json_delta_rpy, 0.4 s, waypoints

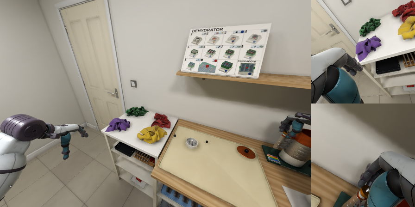R 801 -647 224, 4 -1 -100, 96 -26 4, 35, tips 22 33 153, 34 84 155, 9 93 157. L 419 552 212, 0 0 -100, -98 -18 0, 119, tips 21 14 152, 30 -130 154, 6 -130 154. Base. Camera 134 23 685, 86 22 -47, 25 -97 0

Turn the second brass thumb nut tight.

{"right": {"position": {"x": 8.6, "y": -27.0, "z": -0.7}, "rotation": {"roll": 0.2, "pitch": 0.3, "yaw": -0.2}, "grip": 0.25, "thumb": {"thumb_x": -0.4, "thumb_y": -0.6, "thumb_z": 0.0}, "index": {"index_x": -0.1, "index_y": -0.8, "index_z": -0.2}, "middle": {"middle_x": -0.1, "middle_y": -12.3, "middle_z": -3.1}}, "left": {"position": {"x": -0.6, "y": -0.1, "z": -0.2}}, "base": {"forward": -0.1, "left": 0.1, "turn_left": 0.0}}
